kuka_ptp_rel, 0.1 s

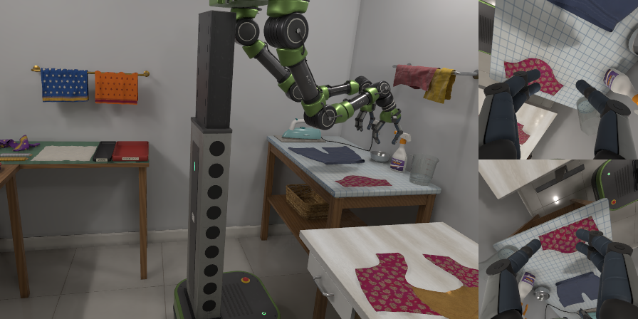R joints -13 29 84 -22 -79 -148, 682 -130 1104, 1 0 -100, -93 38 0, 54, tips 0 -36 145, 12 35 147, -12 35 147. L joints -9 42 62 -17 -67 -154, 763 140 1104, 0 1 -100, 97 26 0, 55, tips 0 37 145, 12 -35 147, -12 -35 147. Torso joints 795. Base. Camera -493 -1467 1478, 32 90 -30, 95 -31 6

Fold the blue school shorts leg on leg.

R: GRIP(54.7)
L: GRIP(55.0)
SET_base({forward 7.8, left 20.7, turn_left -0.17})
